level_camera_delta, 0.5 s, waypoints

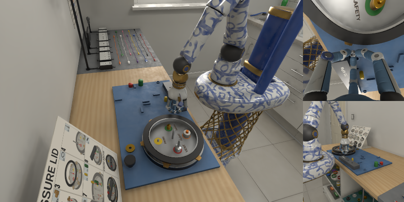R 133 584 624, 0 100 -1, -87 0 49, 12, tips 0 -16 145, 11 7 145, -11 6 145. Base. Camera 639, 2 64 76, 100 -3 0

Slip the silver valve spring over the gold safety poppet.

R475465430500501500488t500502499i497498498m504498498 B500500500
